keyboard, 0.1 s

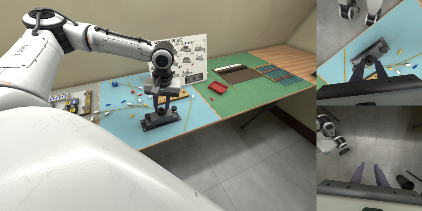R 510 340 -49, 0 100 0, 96 0 29, 38. L 14 398 306, 0 100 0, -99 0 13, 35. Base. Head 31 50. Camera 487, 0 76 65, 100 0 0

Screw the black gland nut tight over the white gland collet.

L> e12 x10
